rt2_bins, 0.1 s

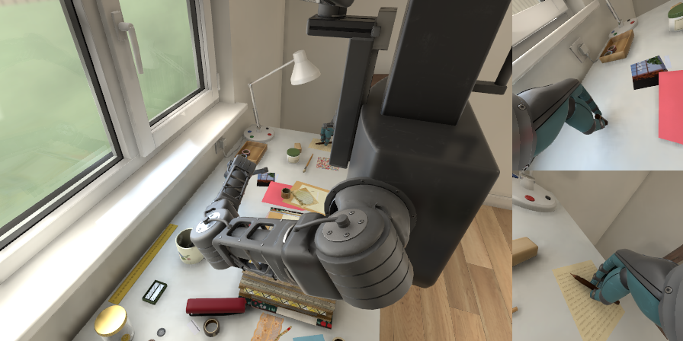R 248 -793 756, 4 -4 -100, 53 -84 6, 5, tips 15 36 124, 24 56 126, 6 57 125, -10 43 56. L 482 -256 772, 3 -5 -100, -72 69 -5, 1, tips 14 -36 124, 16 -57 125, 7 -45 62, -10 -43 55. Base. Camera 69 525 1503, 32 -75 -58, -92 -39 -1

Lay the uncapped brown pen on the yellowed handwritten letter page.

0 128 128 128 128 128 128 191 128 122 128 128 132 128 128 132 128 128 126 130 128 128 129 128 128 128 245 128 130 128 127 126 128 128 128 128 128 128 128 128 128 128
